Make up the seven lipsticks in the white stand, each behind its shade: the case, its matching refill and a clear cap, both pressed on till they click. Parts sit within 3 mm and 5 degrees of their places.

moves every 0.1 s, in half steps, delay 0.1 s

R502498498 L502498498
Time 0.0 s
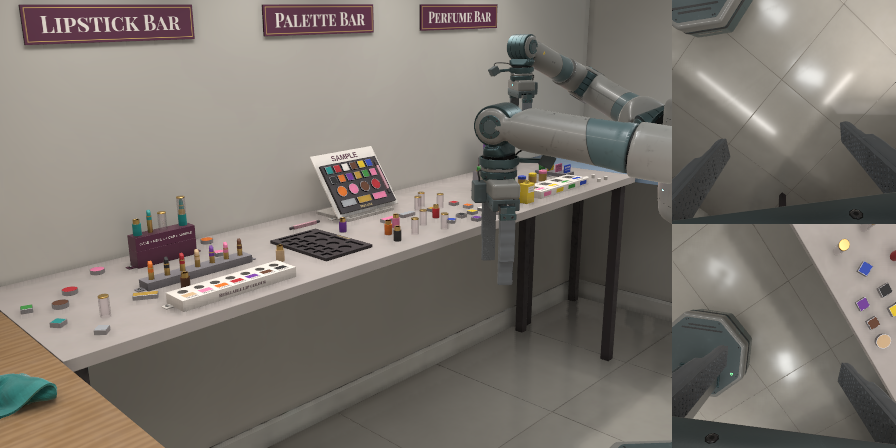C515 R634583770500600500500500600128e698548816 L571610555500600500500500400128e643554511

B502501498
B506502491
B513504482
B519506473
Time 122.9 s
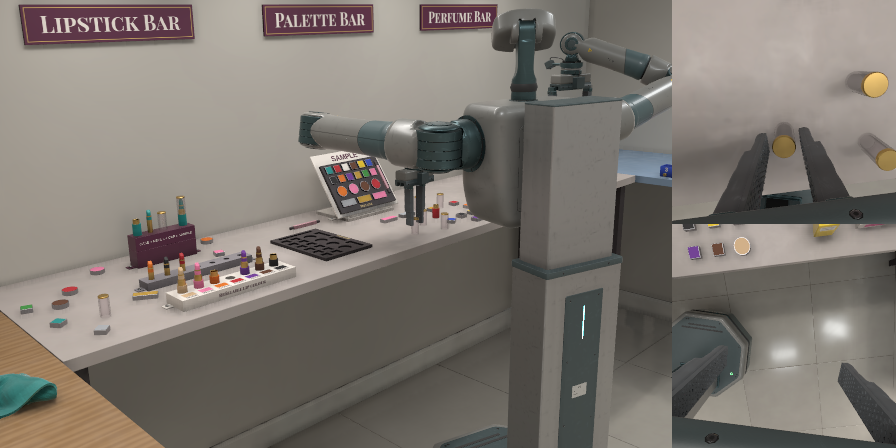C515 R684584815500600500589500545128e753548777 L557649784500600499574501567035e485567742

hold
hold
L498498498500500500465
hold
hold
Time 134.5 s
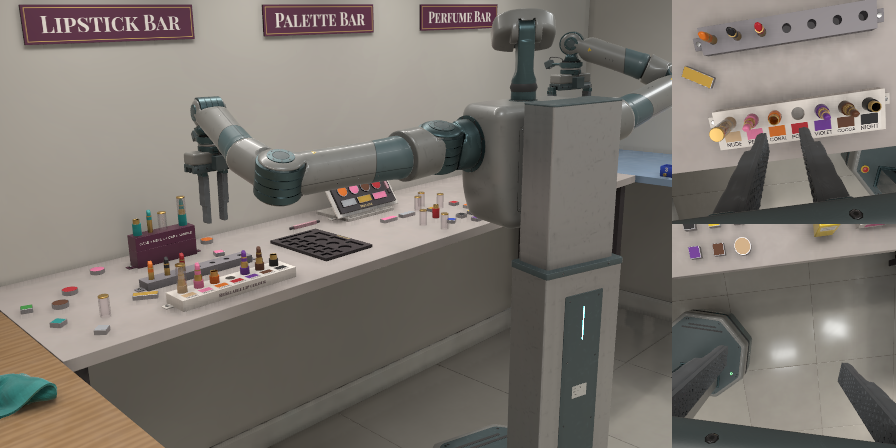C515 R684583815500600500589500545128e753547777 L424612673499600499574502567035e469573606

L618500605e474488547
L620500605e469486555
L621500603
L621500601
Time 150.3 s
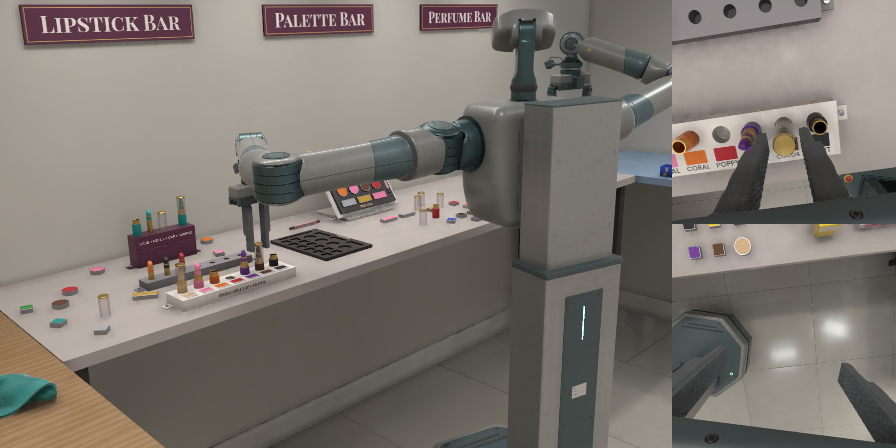C515 R684583815500600500589500545128e753547777 L445635689500600500574500567036e468574608

L540382535
L563398560
L587430581
L601456595
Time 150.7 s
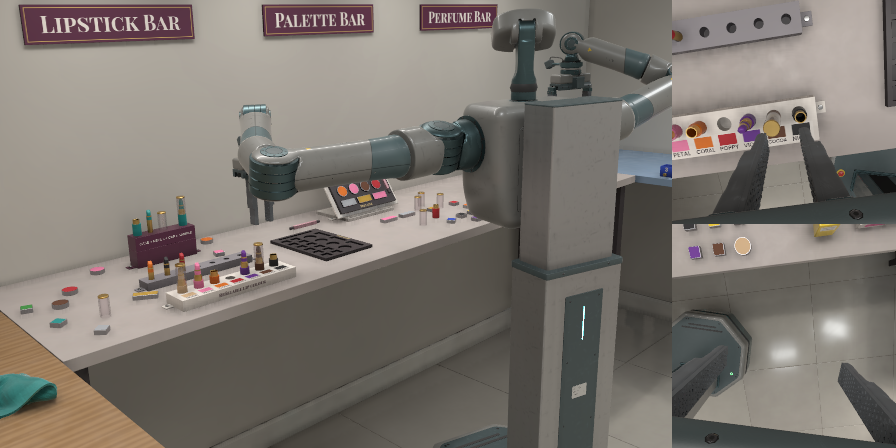C515 R684583814500600500589500545128e753547777 L450618694500600500574500567036e465571613

L609478602
L612490604500500500500e463460610
L612496604
L612498604
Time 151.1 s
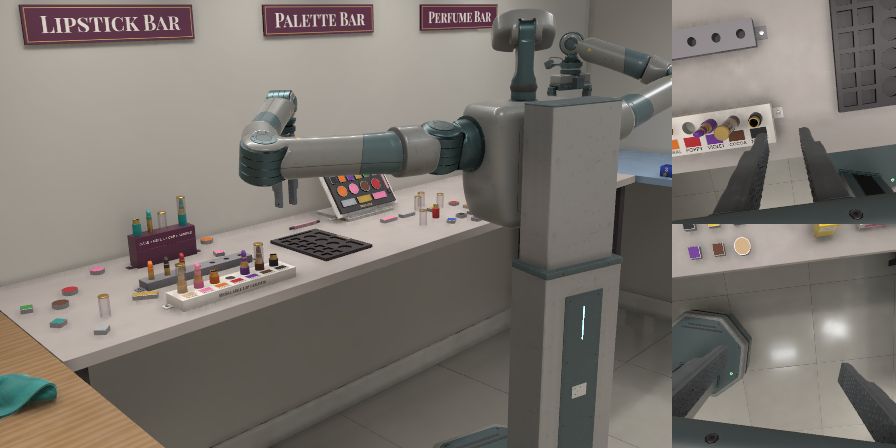C515 R684583815500600500589500545128e753547777 L465612710500600499575501567036e458566628

L612498604
L614498606
L612498606e488456648
L614500606e499454657
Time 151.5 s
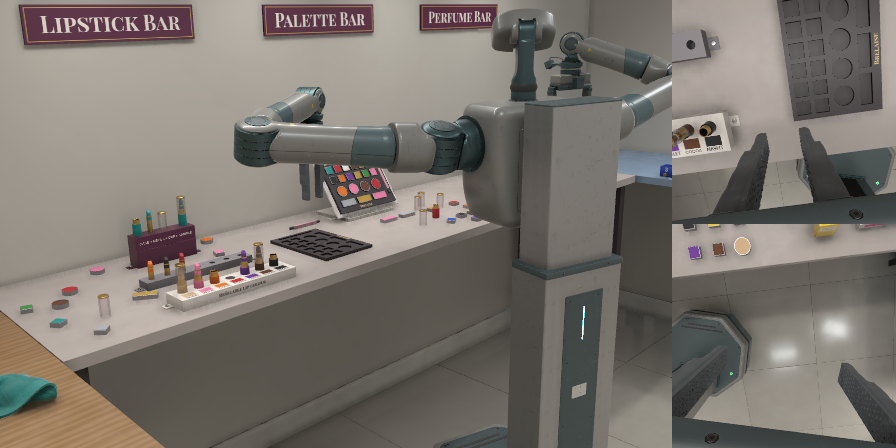C515 R684583815500600500589500545128e753547777 L483612727499600499574501567036e453559649

L614500604
L612500604
L612498604
L612498606e537470660
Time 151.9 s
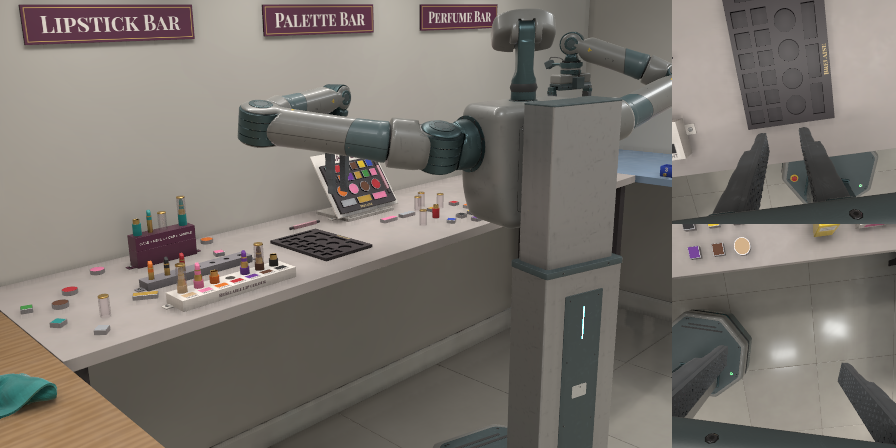C515 R684583815500600500589500545128e753547777 L500612744499600499574501567036e454552674

L612498604e548470657
L612498604e556474652
L612498604e565480649
L612498604e572482642
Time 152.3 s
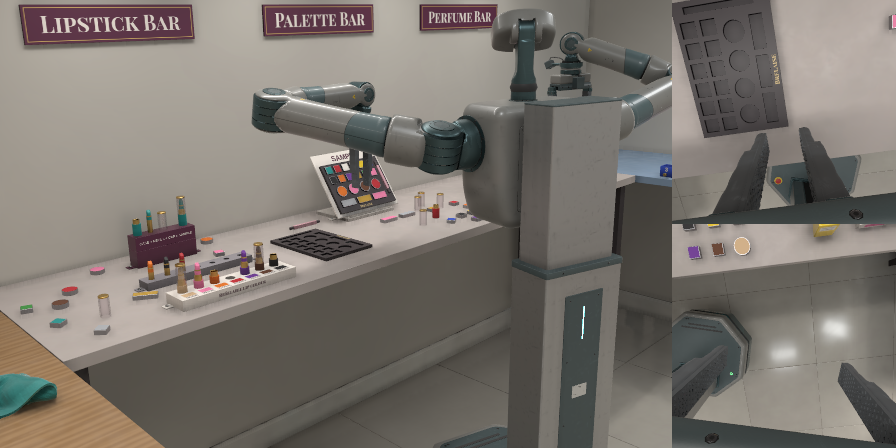C515 R684584815500600500589500545128e753548777 L517612761499600499574501567036e460547699

L612500604
L610500604
L610500604
L610500606
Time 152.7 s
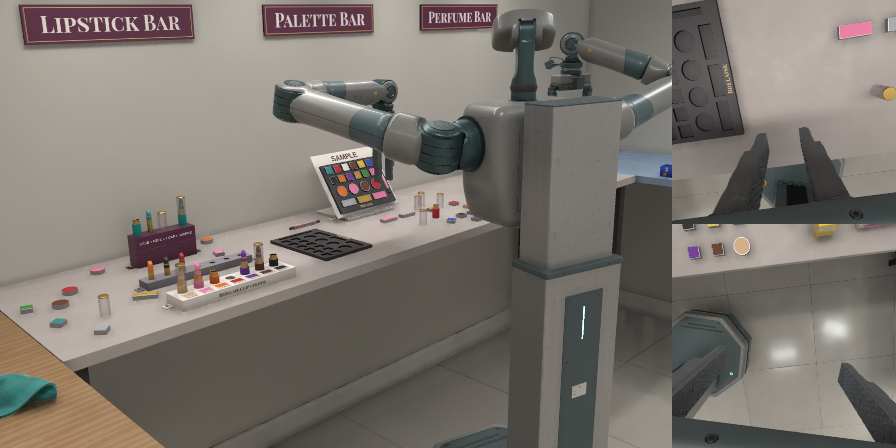C515 R684584815500600500589500545128e753548777 L535612778499600499574501567036e472544722

L610504604
L609512602
L603534597
L592560588
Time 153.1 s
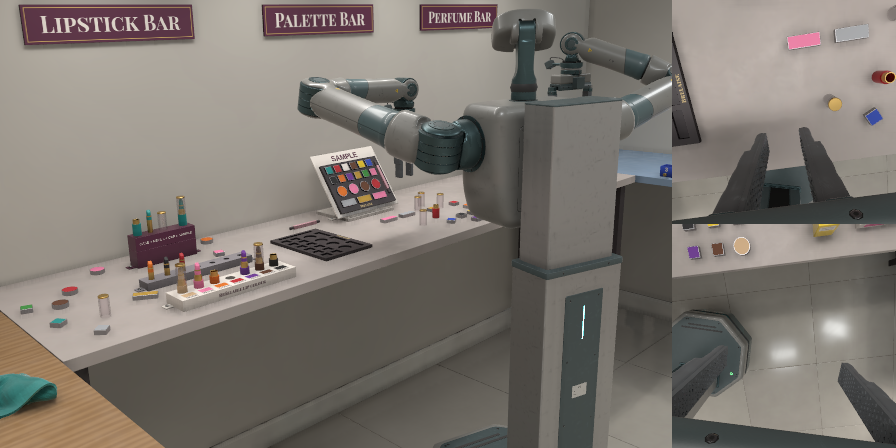C515 R684584815500600500589500545128e753548777 L552613796500600499574501567036e488544741

L570588569
L549604546e553560549
L527598527
L513580512
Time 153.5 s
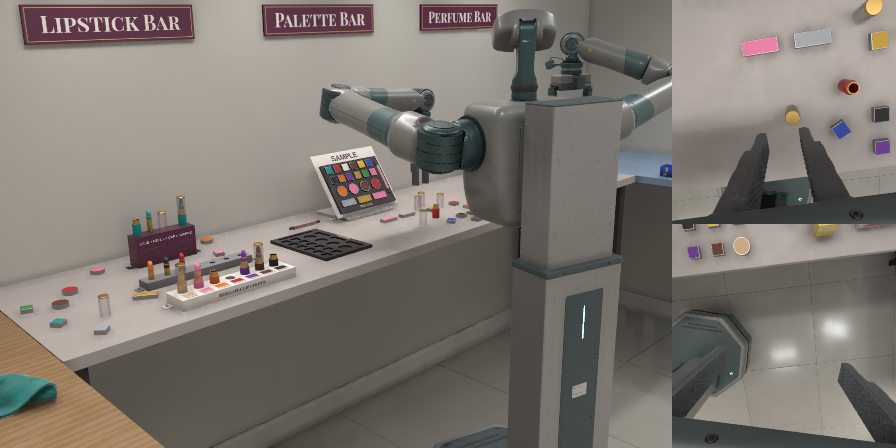C515 R684584815500600500589500545128e753547777 L565625808500600499574501567036e501551753

L504550502
hold
hold
L500502498
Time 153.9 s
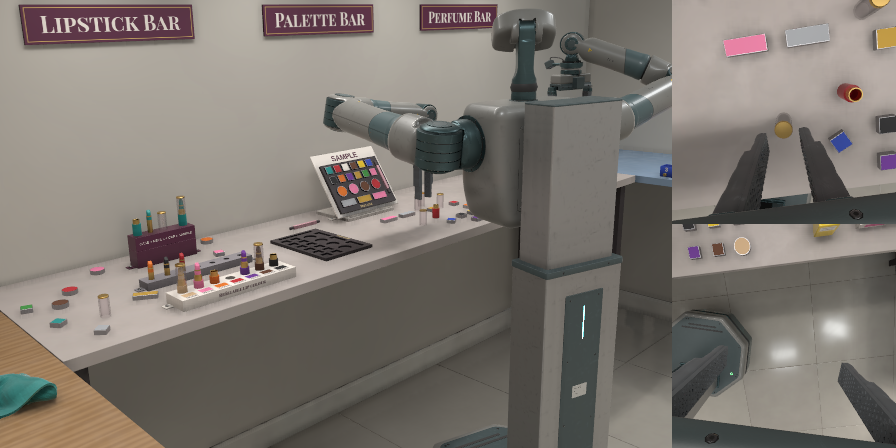C515 R684584815500600500589500545128e753547777 L567635810500600499574501567036e503557755

hold
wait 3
L497498496
hold
hold
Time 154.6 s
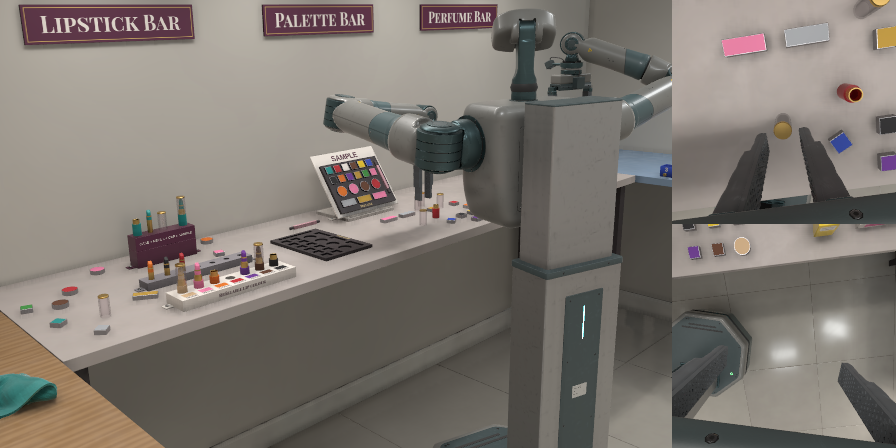C515 R684584815500600500589500545128e753547777 L567635810500600500574500567036e503557755

hold
hold
L498518496
L498538496
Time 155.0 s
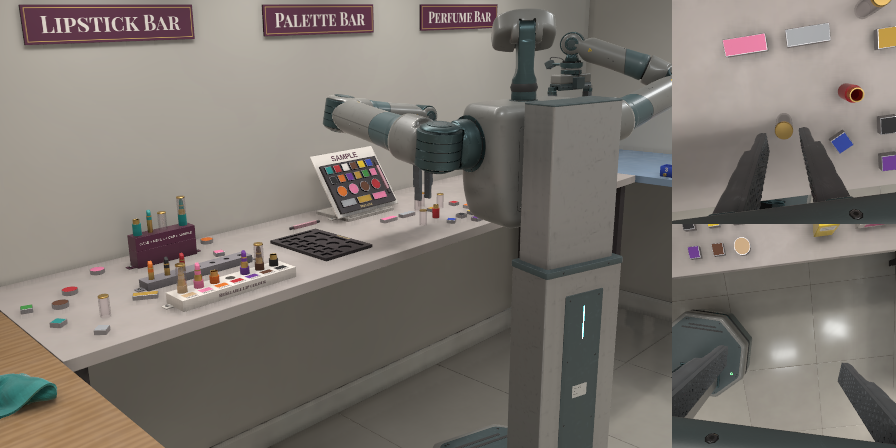C515 R684584815500600500589500545128e753547777 L567635810500600500574500567036e503557755

L498560496
L498568498
L500564496
L500548496
